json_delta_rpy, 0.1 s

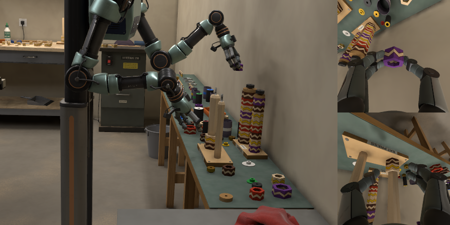R 381 -168 122, 45 36 -82, -62 79 0, 62, tips 0 -40 145, 12 39 146, -12 39 146. L 581 176 324, 46 -20 -86, 39 92 -1, 34, tips 0 26 145, 12 -26 146, -12 -25 146. Base. Camera 321 -1864 594, -2 97 -24, 100 3 5

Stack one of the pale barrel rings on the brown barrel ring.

{"left": {"position": {"x": 0.1, "y": -0.4, "z": -0.1}, "grip": 0.16}, "base": {"forward": -6.6, "left": -22.2, "turn_left": -0.1}}
